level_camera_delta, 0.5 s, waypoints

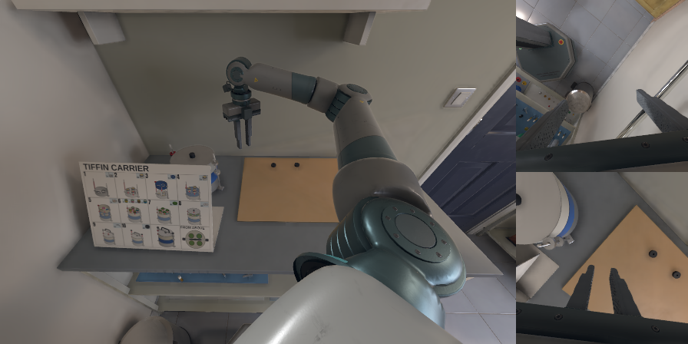R -57 377 600, -1 100 1, 84 0 54, 29. L -497 267 -369, 0 100 0, -71 0 -70, 128. Base. Head -45 41. Camera 1461, 0 66 75, 100 0 0

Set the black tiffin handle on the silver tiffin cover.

R709534508500517499500 L500500500500500500500 B500500500
